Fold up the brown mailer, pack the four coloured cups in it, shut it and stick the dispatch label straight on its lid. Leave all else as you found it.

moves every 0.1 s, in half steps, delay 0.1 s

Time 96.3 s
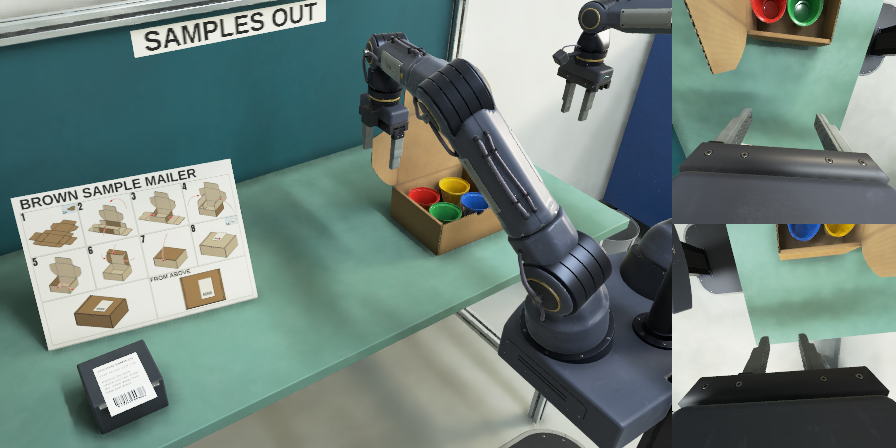C536 R638660581500600500449500586040e686583523 L523666540500600500552500415088e541597466

hold
hold
hold
hold
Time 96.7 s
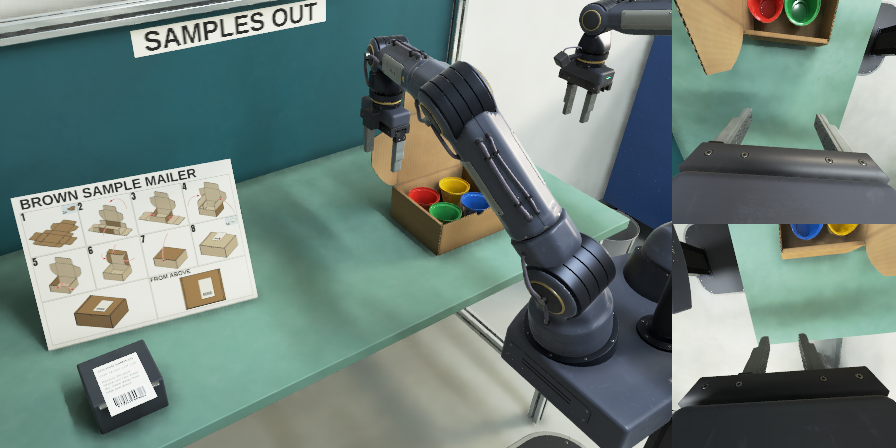C536 R638661581500600500449500586040e686583522 L522667541500600500552500415088e542597465

hold
hold
R478506524 L495502514500500500460
R455514549 L492506529502500501460
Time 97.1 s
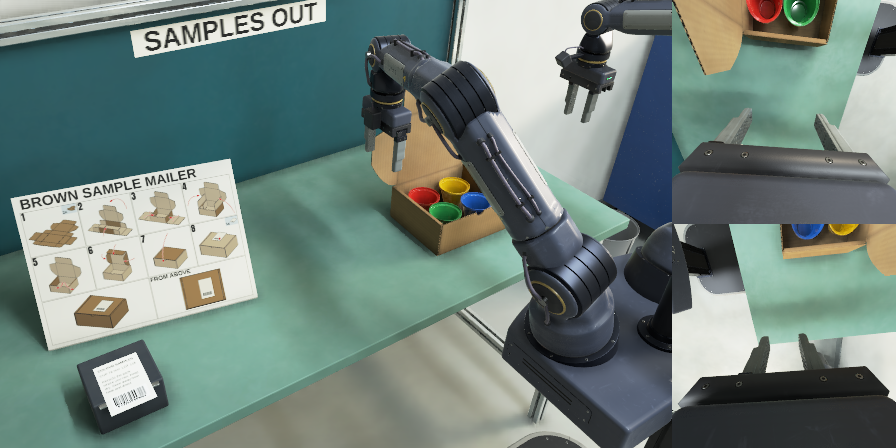C536 R639661581500600500449500586040e687583522 L523667540500600500552500415088e542597465

R435524569502500501500 L485510544502500501460
R428526576 L482510551
R424524578 L482508556
R422524580 L480506558502502501464
